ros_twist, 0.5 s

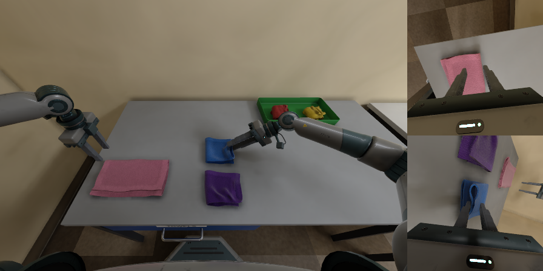R 561 -136 858, 0 79 -62, 0 62 79, 29. L 486 424 912, 0 0 -100, 100 0 0, 51. Base. Head 0 49. Camera 133 1 1423, 66 0 -75, 0 -100 0

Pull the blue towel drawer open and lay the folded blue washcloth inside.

right_twist: {linear: {x: 0.001, y: -0.041, z: 0.038}, angular: {x: 0.00, y: 0.00, z: 0.00}}
right_gripper: {position: 0.029}
left_twist: {linear: {x: 0.000, y: 0.000, z: 0.000}, angular: {x: 0.00, y: 0.00, z: 0.00}}
left_gripper: {position: 0.051}
cmd_vel: {linear: {x: 0.000, y: 0.000}, angular: {z: 0.000}}
head: {pan: 0.00, tilt: 0.00}
